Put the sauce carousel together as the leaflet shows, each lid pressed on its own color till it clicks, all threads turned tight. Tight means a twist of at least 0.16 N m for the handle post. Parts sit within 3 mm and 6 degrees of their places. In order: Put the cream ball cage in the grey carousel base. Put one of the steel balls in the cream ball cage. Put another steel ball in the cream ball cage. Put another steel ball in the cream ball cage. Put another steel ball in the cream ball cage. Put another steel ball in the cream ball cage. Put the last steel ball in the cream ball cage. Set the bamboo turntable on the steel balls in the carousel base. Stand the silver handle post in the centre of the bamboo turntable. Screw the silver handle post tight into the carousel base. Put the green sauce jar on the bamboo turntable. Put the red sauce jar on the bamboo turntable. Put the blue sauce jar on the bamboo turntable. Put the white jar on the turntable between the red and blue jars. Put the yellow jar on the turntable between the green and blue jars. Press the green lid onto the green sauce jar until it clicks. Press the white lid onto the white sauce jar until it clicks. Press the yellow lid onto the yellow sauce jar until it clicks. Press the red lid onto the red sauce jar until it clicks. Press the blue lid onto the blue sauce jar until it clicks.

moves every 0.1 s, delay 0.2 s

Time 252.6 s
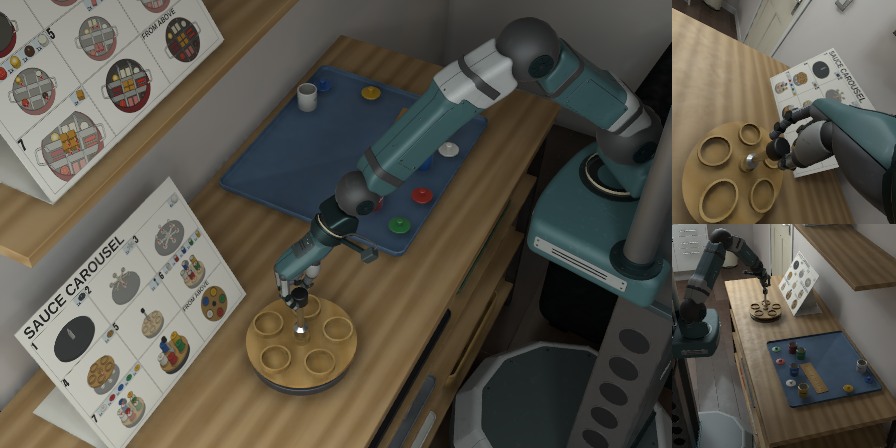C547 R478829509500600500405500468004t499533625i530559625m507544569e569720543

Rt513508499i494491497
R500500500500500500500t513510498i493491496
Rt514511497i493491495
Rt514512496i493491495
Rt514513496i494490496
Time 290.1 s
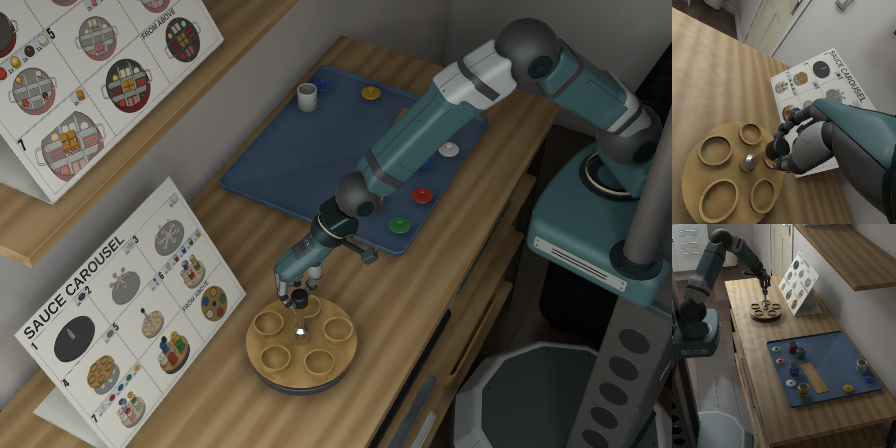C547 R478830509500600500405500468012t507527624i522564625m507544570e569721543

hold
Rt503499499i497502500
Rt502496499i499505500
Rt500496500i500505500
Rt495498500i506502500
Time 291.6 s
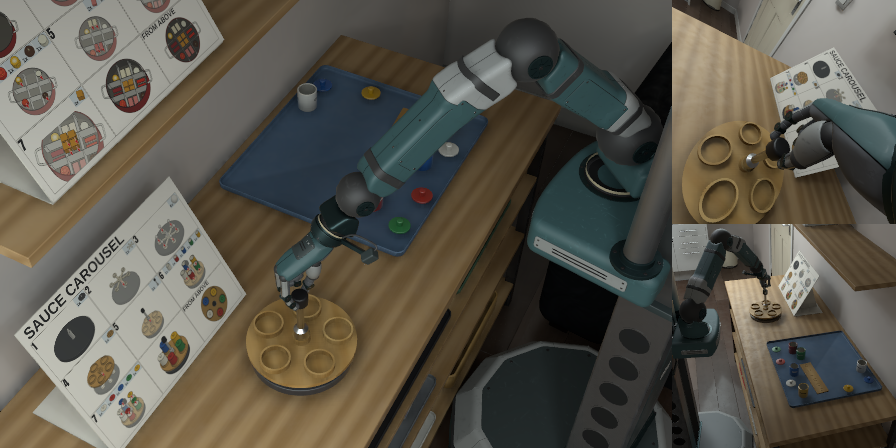C547 R478830509500600500405500468006t500531624i529560625m507544570e569721543

Rt513510497i492491495
Rt514511496i493490495
Rt513513496i493489496
Rt512514496
Rt510515496i496488496
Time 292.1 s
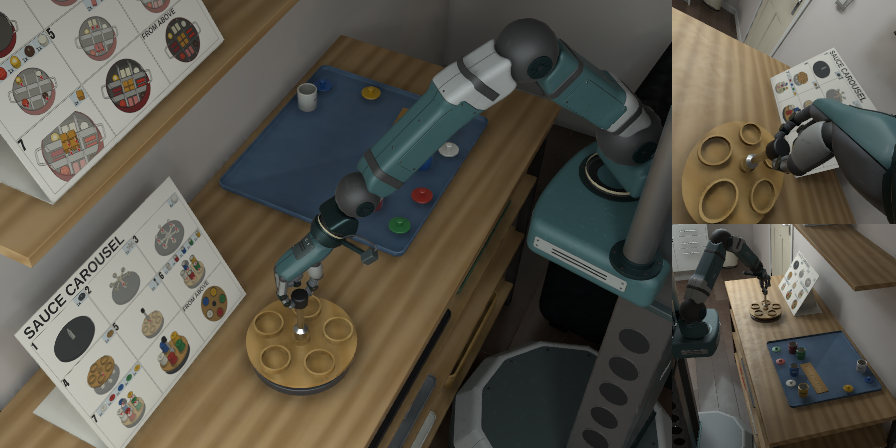C547 R478830508500600500405500468013t508526624i521565625m507544570e569721543

Rt504500500i497501500
Rt502497500i498504500
Rt501496499i500505500
Rt497498500i504503500
Rt490501500i510500500
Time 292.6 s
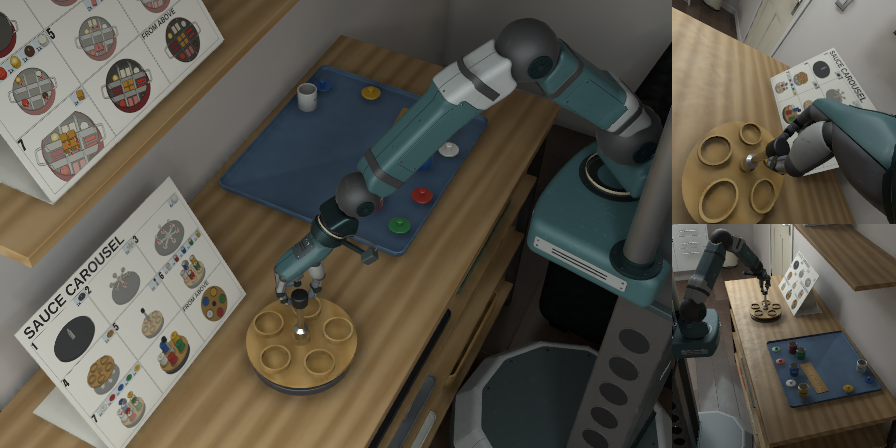C547 R478830508500600500405500468019t514523624i515569625m507544570e569721543

Rt484505500i515495500
Rt485508500i514492500
Rt492509500i507491500
Rt503512499i499489498
Rt510514499i493487497
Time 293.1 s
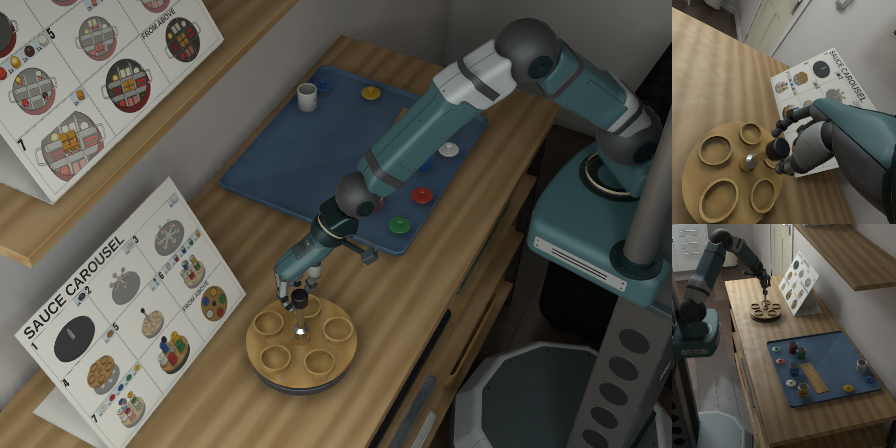C547 R478830509500600500405500468010t496528625i532563625m507544570e569721543

Rt511513498i492487496
Rt512508500i493491497
Rt513508499
Rt514509499i494491496
Rt514510497i494491495
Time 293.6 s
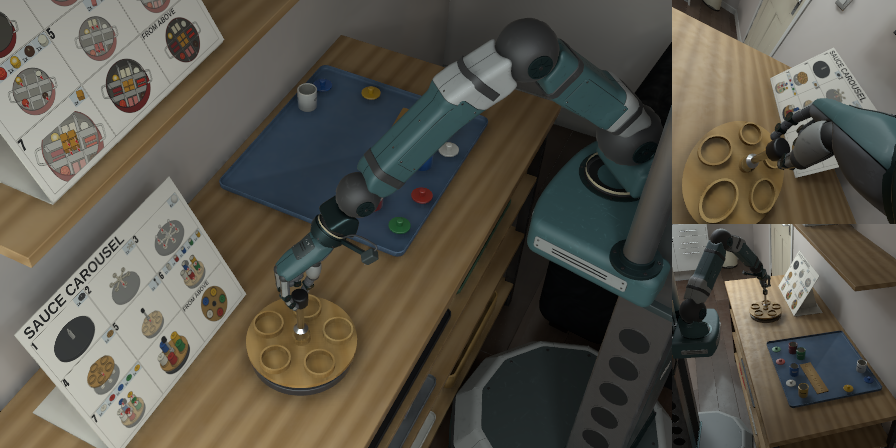C547 R478830508500600500405500468006t500531625i528560625m507544570e569721543

Rt514511497i493490495
Rt514512496i493490495
Rt513513496i493489496
Rt512515496
hold
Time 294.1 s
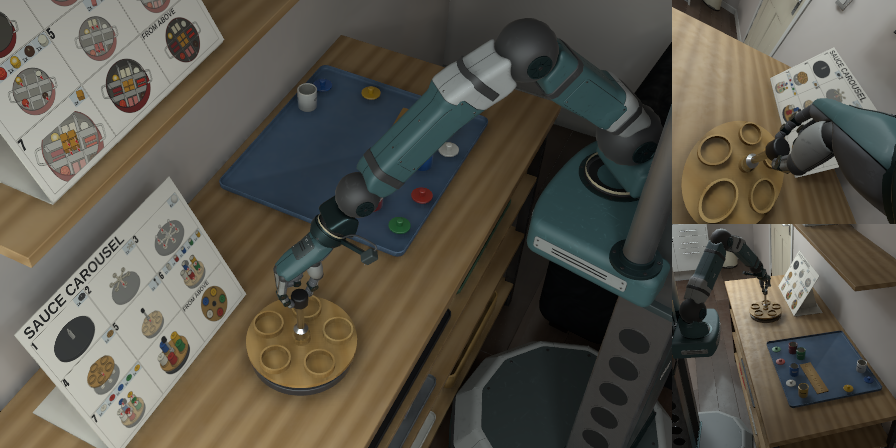C547 R478830509500600500405500468014t509526624i519565625m507544570e569721543

Rt503498499i498503500
Rt501496499i499505500
Rt499496499i501505500
Rt493499500i508502500
Rt487503500i514497500
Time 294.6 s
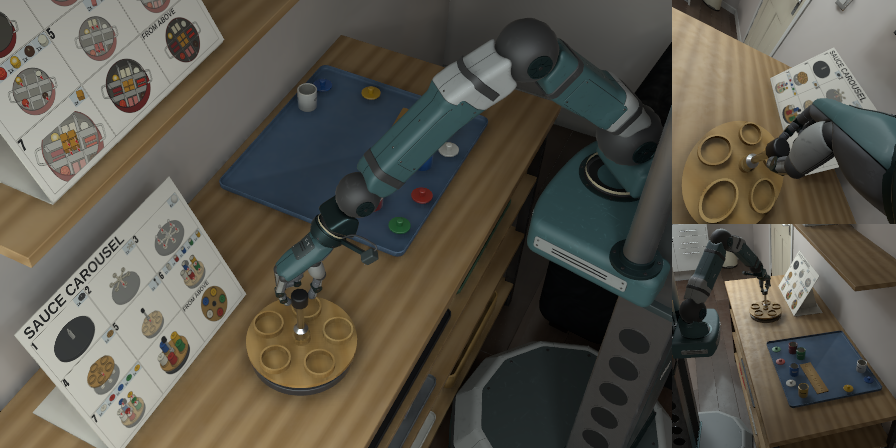C547 R478830508500600500405500468020t514522624i515570625m507544570e569721543

Rt484508500i515492500
Rt489509500i510491500
Rt498510500i502490499
Rt507513499i495488497
Rt511514499i492487496
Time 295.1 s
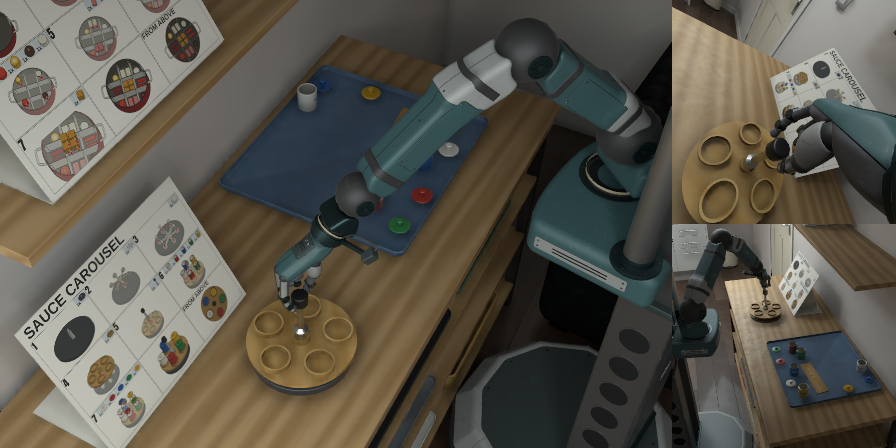C547 R478830509500600500405500468007t497531624i532561625m507544570e569721543

Rt512509500i493491497
R500500500t512508500
Rt513508499i494491497
Rt513509498i493491496
Rt514510497
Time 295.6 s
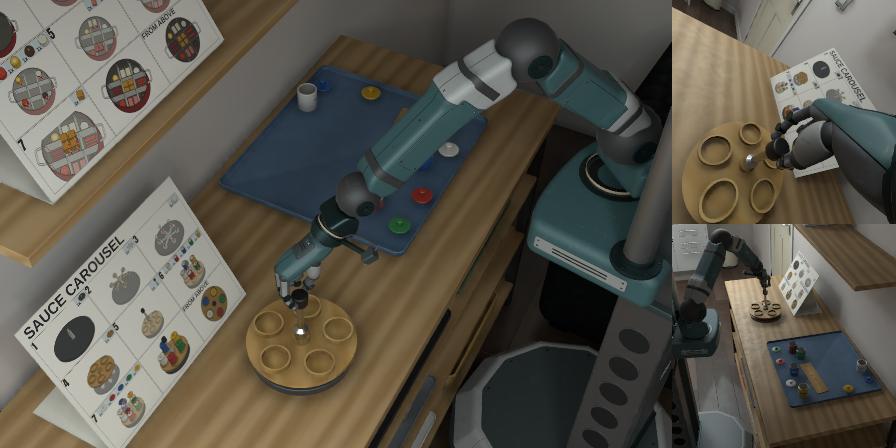C547 R478830509500600500405500468007t501531625i528561625m507544570e569721543

Rt514512496i493490495
Rt513513496i494489496
Rt512514496i494488496
Rt510515496
Rt504499500i497502500
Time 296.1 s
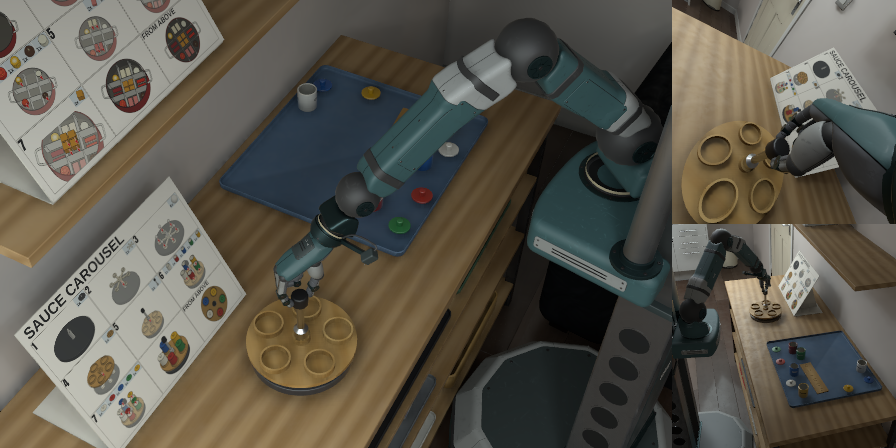C547 R478830509500600500405500468014t511526625i518566625m507544570e569721543

Rt502496500i500505500
hold
Rt496498500i505502500
Rt488501500i511499500
Rt483506500i515494500
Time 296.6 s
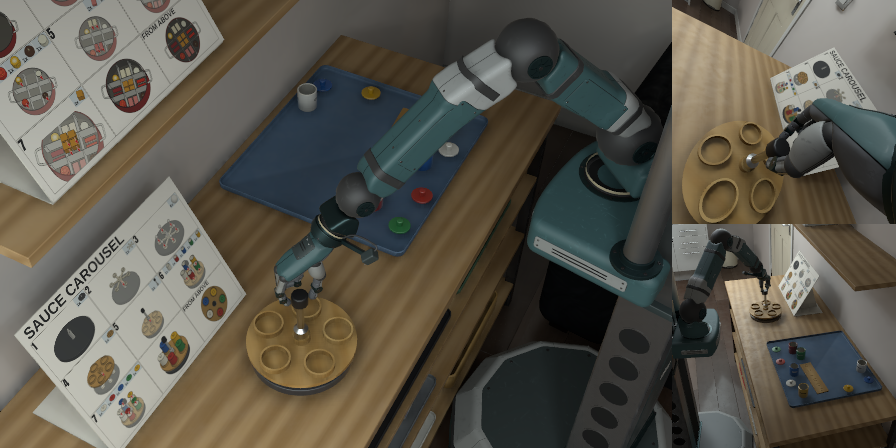C547 R478830508500600500405500468020t514522625i516570625m507544570e569721543

Rt485508499i513492499
Rt495510499i506491499
Rt505512499i498489498
Rt511514499i493487497
Rt513509500i493490497
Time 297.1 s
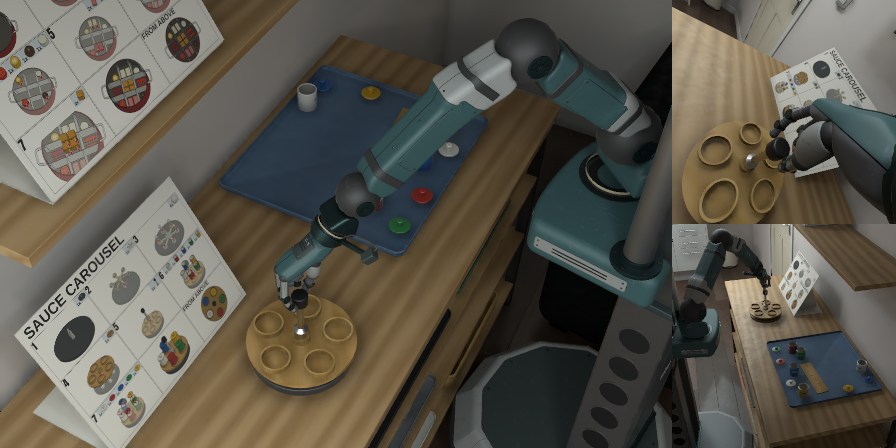C547 R478830509500600500405500468005t498532624i532560624m507544570e569721543

Ri493491497
Rt512508499
Rt512509498i493491496
Rt513510497i493491496
Rt514511497i493490496
